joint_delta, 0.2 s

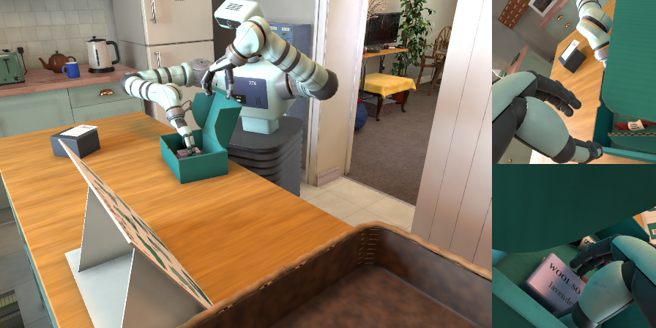R joints 86 56 -67 112 94 -65 45, 498 -34 32, -5 4 -100, 60 80 0, 62, tips 13 2 105, 18 76 105, 3 76 105. L joints 98 56 -41 75 151 -109 -1, 558 135 263, 3 -10 -99, -8 99 -10, 44, tips 13 -11 105, 18 -67 105, 4 -68 105. Torso joints 175. Base. Camera 1465 700 522, -81 -42 -41, -46 89 -1

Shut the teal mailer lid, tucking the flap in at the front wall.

R517506505500524489502501t500500500i500500500m500500500 L500500500500500500500501t500500500i500500500m500500500 B500500500
